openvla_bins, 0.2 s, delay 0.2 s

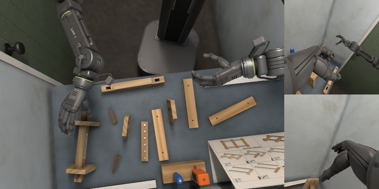R -201 93 703, -1 86 52, -47 45 -76, 81, tips 13 -10 103, 18 89 104, 3 90 105, -11 90 102, -24 88 86. L 177 -89 661, -70 -43 57, 57 -82 8, 52, tips 13 -7 105, 18 -72 106, 3 -72 105, -10 -72 102, -23 -74 92. Base. Camera 1062, 0 -15 -99

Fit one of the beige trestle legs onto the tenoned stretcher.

128 128 128 128 128 128 255 128 128 128 128 128 128 128 128 128 128 128 128 128 128 128 128 129 128 128 128 128 164 128 128 128 128 128 128 128 128 128 128 128 128 128 128 128 147 143 112
